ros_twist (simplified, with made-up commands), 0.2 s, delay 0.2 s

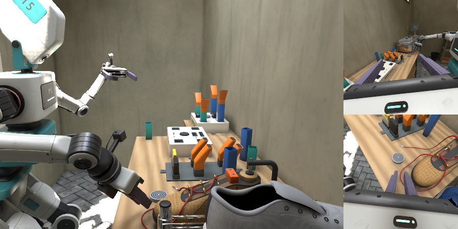R 484 -461 43, 48 43 -76, 68 -74 0, 22. L 439 274 323, 32 -94 -15, -94 -33 7, 128. Base. Camera 445 -1091 431, 18 96 -22, 98 -18 1

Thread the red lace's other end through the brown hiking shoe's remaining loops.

right_twist: {linear: {x: 0.009, y: 0.012, z: -0.043}, angular: {x: 0.00, y: 0.00, z: 0.04}}
right_gripper: {position: 0.014}
left_twist: {linear: {x: 0.000, y: 0.000, z: 0.000}, angular: {x: 0.00, y: 0.00, z: 0.00}}
left_gripper: {position: 0.128}
cmd_vel: {linear: {x: 0.000, y: 0.000}, angular: {z: 0.00}}
